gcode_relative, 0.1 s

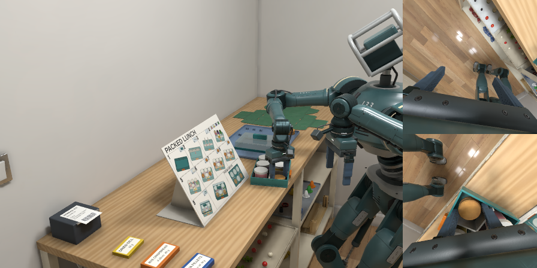R 402 -54 34, 1 -1 -100, 93 36 1, 54. L 337 327 220, 0 0 -100, 0 -100 0, 110. Base. Camera 841 1389 751, -8 -94 -34, -99 10 -3

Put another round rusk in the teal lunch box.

T1 G91 G1 X0.3 Y-0.1 Z4.6 A0.0 B0.0 C0.0 S53.8
